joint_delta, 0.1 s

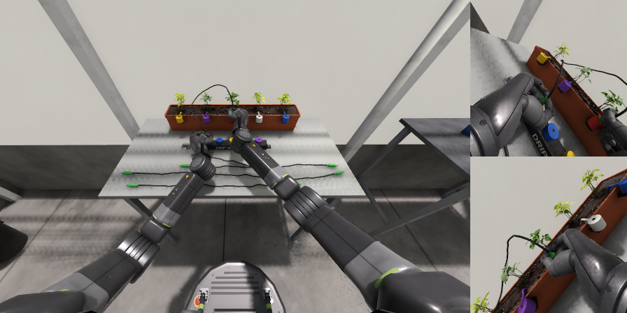R joints 52 -2 -43 58 -42 -36 157, 745 23 126, 76 64 -12, 65 -76 0, 0, tips 29 55 101, 20 43 106, 7 45 62, -10 44 56, -22 42 51. L joints 29 10 -34 89 -41 -53 144, 652 122 69, 88 -42 -23, -43 -90 -1, 0, tips 19 -39 102, 20 -51 104, 7 -45 63, -10 -42 56, -21 -42 51. Torso joints 266. Base. Head 0 45. Camera 103 0 533, 66 0 -75, 0 -100 0

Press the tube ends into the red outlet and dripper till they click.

R498502501508496499511500t495513486i505485478m500500501r500499501l501500501 L492499500488491505514500t503478486i504520485m500501500r500500501l500500500 B500500500
